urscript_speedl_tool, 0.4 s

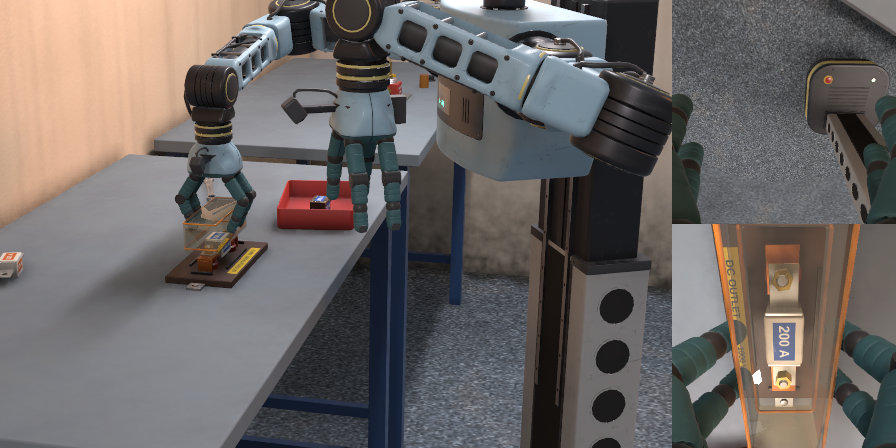R -192 539 1737, 1 100 0, -97 1 23, 49, tips 19 -31 130, 19 34 131, -19 34 131, -19 -31 131. L 31 360 1230, 0 100 0, -24 0 97, 112, tips 19 66 131, 19 -66 131, -19 -66 131, -19 66 131. Base. Camera 1466, 0 30 95, 100 0 0

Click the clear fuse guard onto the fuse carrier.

speedl(in_tool([0.001, 0.000, 0.030, 0.00, 0.00, 0.00]), a=5) # right
rq_move(178) # right
set_thumb([0.000, 0.000, 0.000]) # right
set_index([0.000, 0.000, 0.000]) # right
set_middle([0.000, 0.000, 0.000]) # right
set_ring([0.000, 0.000, 0.000]) # right
speedl(in_tool([0.000, 0.000, 0.000, 0.00, 0.00, 0.00]), a=5) # left
rq_move(0) # left
set_thumb([0.000, 0.000, 0.000]) # left
set_index([0.000, 0.000, 0.000]) # left
set_middle([0.000, 0.000, 0.000]) # left
set_ring([0.000, 0.000, 0.000]) # left
set_base([0.000, 0.000, 0.000])
